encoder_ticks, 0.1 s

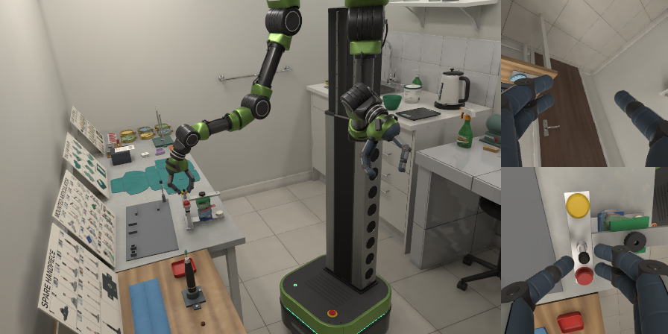R joints -1 23 67 -14 -58 -155, 647 -229 966, -10 3 -99, -94 34 10, 21, tips 0 -20 145, 12 19 147, -12 18 147. L joints 36 -4 134 -45 -78 -108, 388 562 1228, 41 46 -79, -38 87 31, 67, tips 0 42 145, 12 -42 147, -12 -41 147. Torso joints 827. Base. Camera 1247 1199 1705, -50 -77 -40, -81 58 -8
2038,2304,2809,1891,1392,283,21,0,-20,145,12,19,147,-12,18,147,2463,2002,3573,1540,1157,817,67,0,42,145,12,-42,147,-12,-41,147,827,0,0,2048

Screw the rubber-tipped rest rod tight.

2048,2296,2820,1960,1420,159,21,0,-20,145,12,19,147,-12,18,147,2463,2002,3572,1540,1157,818,67,0,42,145,12,-42,147,-12,-42,147,827,0,0,2048
